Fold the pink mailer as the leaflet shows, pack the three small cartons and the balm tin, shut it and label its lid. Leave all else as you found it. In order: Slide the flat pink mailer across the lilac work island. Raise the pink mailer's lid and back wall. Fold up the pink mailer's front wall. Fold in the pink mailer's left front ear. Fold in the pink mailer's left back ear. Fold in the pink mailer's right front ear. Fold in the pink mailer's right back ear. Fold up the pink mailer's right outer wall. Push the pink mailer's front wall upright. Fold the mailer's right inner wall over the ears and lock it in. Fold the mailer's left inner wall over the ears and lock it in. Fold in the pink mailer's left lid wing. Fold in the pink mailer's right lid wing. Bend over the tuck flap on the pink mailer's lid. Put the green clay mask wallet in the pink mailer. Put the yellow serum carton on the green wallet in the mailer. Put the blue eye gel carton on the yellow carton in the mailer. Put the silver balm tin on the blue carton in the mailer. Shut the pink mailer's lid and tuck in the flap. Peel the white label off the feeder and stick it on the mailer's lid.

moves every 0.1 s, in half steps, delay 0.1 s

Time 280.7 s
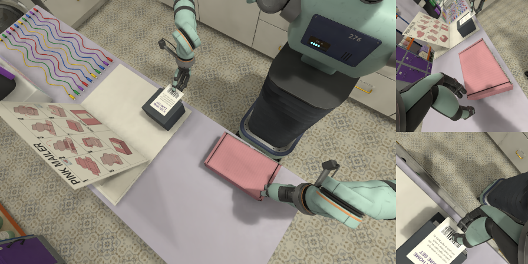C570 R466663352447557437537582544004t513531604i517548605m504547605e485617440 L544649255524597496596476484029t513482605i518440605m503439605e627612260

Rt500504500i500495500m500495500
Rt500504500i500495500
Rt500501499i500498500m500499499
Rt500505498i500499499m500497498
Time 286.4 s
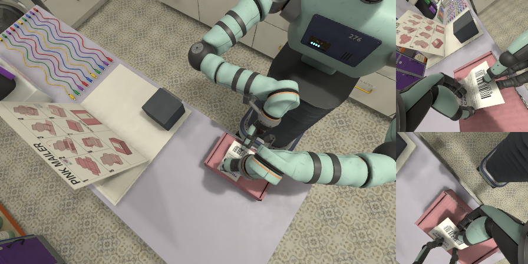C570 R524658291442534426521594527000t513534604i518543604m503543605e494631362 L518663275524597496596475484029t513482605i518440605m503439605e603619271

hold
Li500499501
Li500498501m500498501
Rt501507497i499498499m501497499 Li500496501
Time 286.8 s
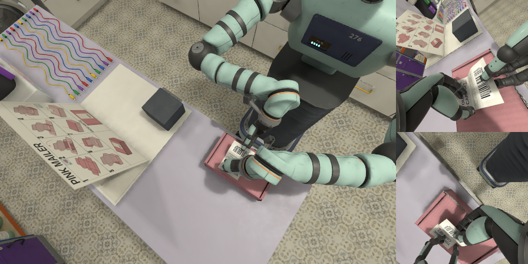C570 R524658291442534426521594527000t513534604i518543604m503543605e494631362 L518664275524597496596476484027t513482605i518442605m503441604e603619271

Rt500503499i500499500m500499500
Rt500499500i500501500m500501500 Li500495502m500497502
Rt500499500 Li500494502
Rt500498500i500502500m500502500 Li500494501
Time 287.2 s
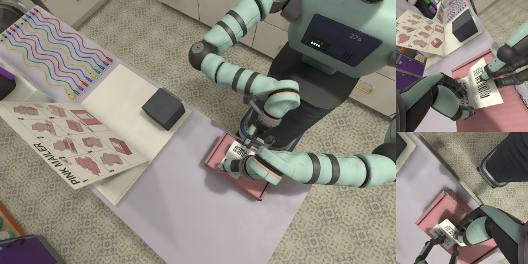C570 R524658291442534426521594527000t513533604i518544604m503544605e494631362 L518664275523597496596476484028t513482605i518442605m503441605e603619271

Rt500498500i500503500m500503500 Li500493501m500496501
Rt500494500i500506500m500509500 L502504501
Rt500488501i500512501m500516500 Li500492501
Rt500484500i500517501m500522499 Li500492500m501496501
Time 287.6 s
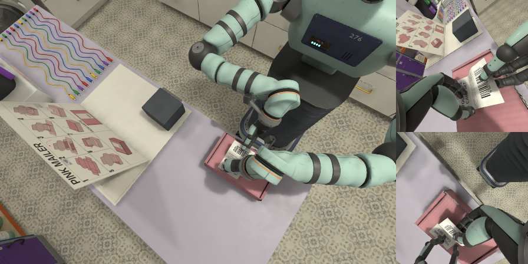C570 R524658291442534426521594527008t512529604i518549604m503549604e494631362 L518664275523597496596476484028t513482605i518442605m503440605e603619271

Rt500486500i500518500
Ri500515500m500507501 Li500491500
Ri500511499m500500501 Li500492501
Ri500506500 Lm500495501
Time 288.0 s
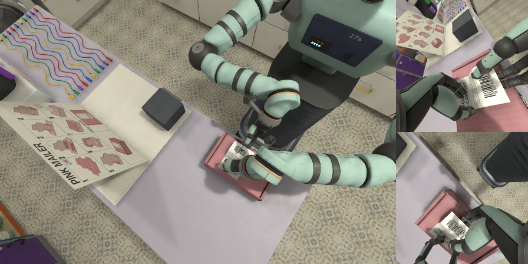C570 R524658291442534426521594527042t512514604i518569605m503567605e494631362 L518664275523597496596476484029t513482605i518440605m504440605e603619271

Ri500497500
R501498503i500494501m500499501
R505498507 Lm500496502
R510496512i500497500
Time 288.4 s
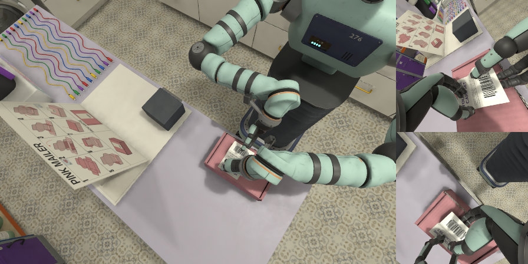C570 R524658292442534426521594527042t512513604i518568605m503566606e493631362 L518664275523597496596476484030t513482605i517439605m504439605e603619271

R512496516 Lm499496502
R515496519i500499500
R517496523m500499499
R522494527m500499498 Li501493502
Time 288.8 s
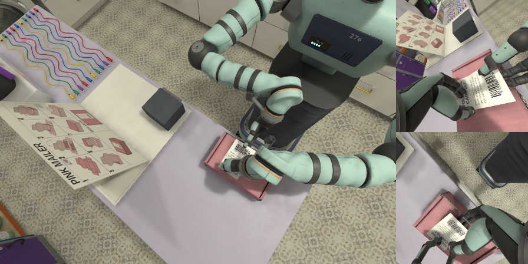C570 R526658295442533426520594526041t512513604i518566605m503567607e493630362 L518664275523597496596476484030t513482605i518439605m503440605e603619271

R526494532503500499500
R522490539503498499500m500498498 Li500493501
R486480552501490498500e470498543
R444470558501482498500m500500499e448510593
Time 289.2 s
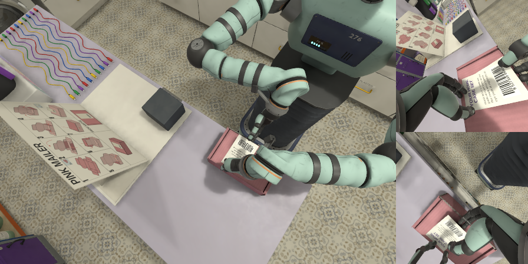C570 R530656302443533425520594527040t512513604i518566605m503565605e490627366 L518663275523597496596477484031t513482605i518439606m503438606e603619271

R419466559500478500500m500501501e445512620 Lm500499500
R410464554499478502500m500501501e455508630
R411468552499478502500e468504632
R418468547499480502500e482498624 Li499493501
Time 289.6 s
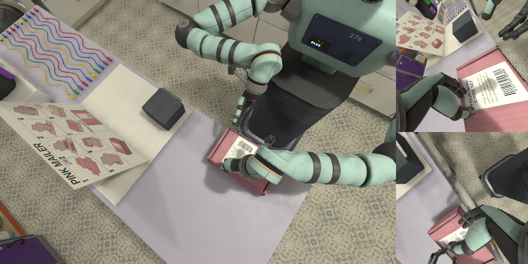C570 R513649314457534416516594530041t512513604i518566605m503566605e480628394 L518663275523597496596476484030t513482605i518440605m503438605e603619271

R452478526501488503500
R486490506 Lm500499501
hold
R502498496500500500500
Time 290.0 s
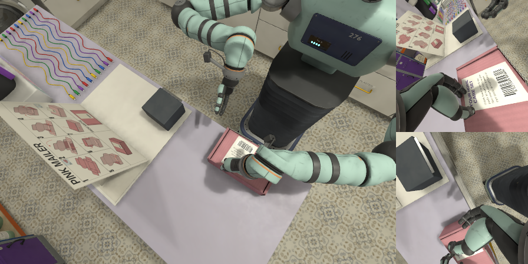C570 R504646319463534413513594531041t512513604i518566605m503566605e479628404 L518663275523597496596476484030t513482605i518440605m503438606e603619271

Lm501500500
R502498501
R501496503t500497500i500503500m500503500 L504504497
R485482515t500492500i500508500m500508500 L504488497
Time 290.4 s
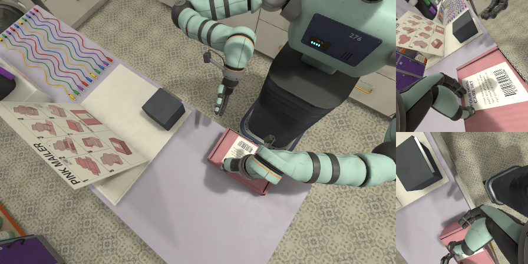C570 R504646319463534413513594531041t512513604i518566605m503566605e479628404 L518663275523597496596477484030t513482605i517439606m504439606e603619271

R469468529t500487500i500513500m500514500 L506472501m499501500
R462460537t500488500i500512500m500512500 L516470520i500499500
R464458538 L531482544i501505499
R466458538 L538494552i501506499
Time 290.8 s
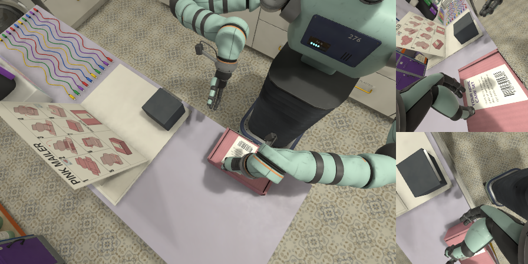C570 R497640325464534413513594531067t512500604i518579606m503579606e478620417 L520659278524597496596476484033t513482605i517434606m503439606e606616269

R469462533e508480545 L537504549
R481476519e505492525 L524520531i500502500
L510530510
L504520502
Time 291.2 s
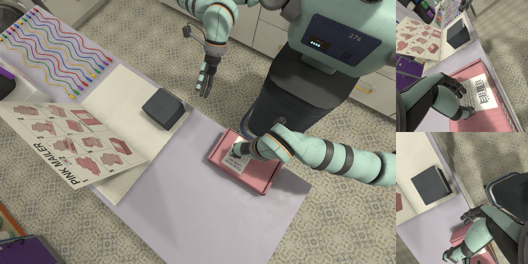C570 R491634331464534413513594531070t512498604i518581606m503581605e480617424 L526662287524597496596476484030t513482605i518439605m503439606e609619267

L503502499
L506482501
L510468507
L523476533
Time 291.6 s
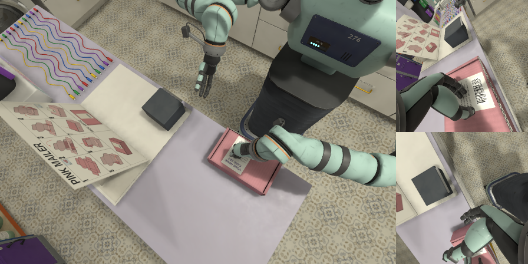C570 R491634331464534413513594531070t512498604i518581606m503581605e480617424 L526662287524597496596476484030t513482605i518440606m503440605e609617267

L538494552
L529516538
L513528514
L504520502
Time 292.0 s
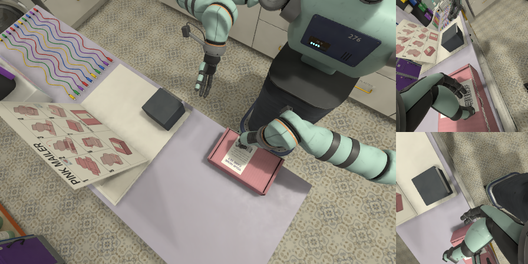C570 R491634331463534413513594531070t512498604i518581606m503581605e480617424 L532663295524597496596476484030t513482605i518440606m503440606e612618266

L502504501
L503482499
L505462498t500502500i500497500m500497500
L518434492t500508500i500492500m500492500
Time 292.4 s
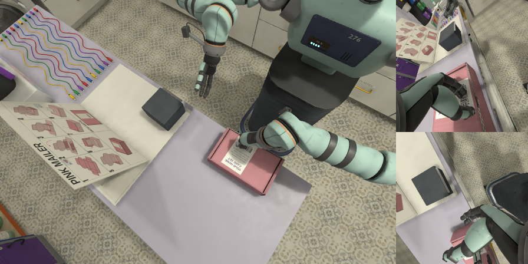C570 R491634331463534413513594531070t512498604i518581606m503581605e480617424 L532662295524597496596476484030t513482605i518440606m503440605e612616265

L536414479t500513500i500487500m500487500
L561428462t500517500i500484500m500484500
L578452447t500514500i500487500m500487500
L588464441
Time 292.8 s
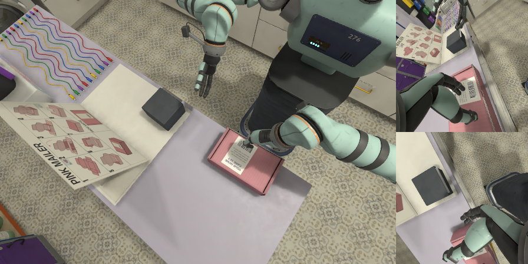C570 R491634331464534413513594531070t512498604i518581606m503581605e480617424 L541647289523597496596476484059t513496605i518424606m503425606e625607261

L592466438
L592468438
L584470445
L552480466
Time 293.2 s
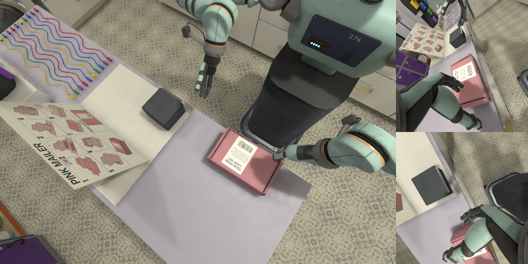C570 R491634331464534413513594531070t512498604i518581606m503581605e480617424 L560640275523597496596477484070t513503605i518420606m503420606e645604258

L519492490
hold
hold
L502498501
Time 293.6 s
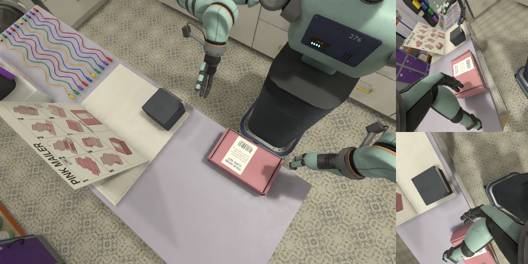C570 R491634331463534413513594531070t512498604i518581606m503581605e480617424 L565639272524597496596476484070t513503605i518420606m503420606e647603258

hold
hold
hold
hold
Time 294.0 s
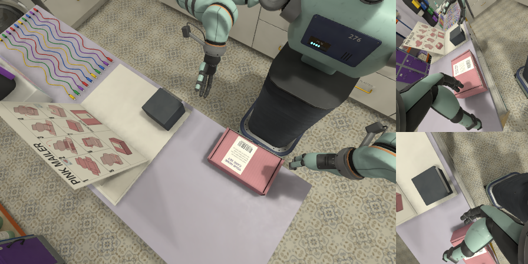C570 R491634331463534413513594531070t512498604i518581606m503581605e480617424 L565639272524597496596476484070t513503605i518420606m503420606e647603258

hold
hold
hold
hold
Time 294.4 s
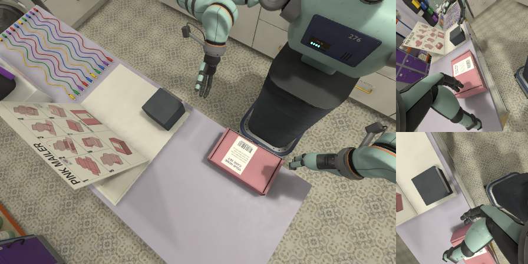C570 R491634331463534413513594531070t512498604i518581606m503581605e480617424 L565639272524597496596476484070t513503605i518420606m503420606e647603258

hold
hold
hold
hold
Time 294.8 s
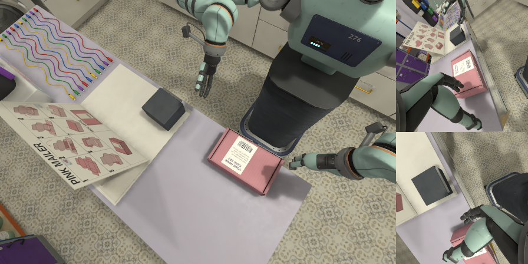C570 R491634331463534413513594531070t512498604i518581606m503581605e480617424 L565639272524597496596476484070t513503605i518420606m503420606e647603258

done
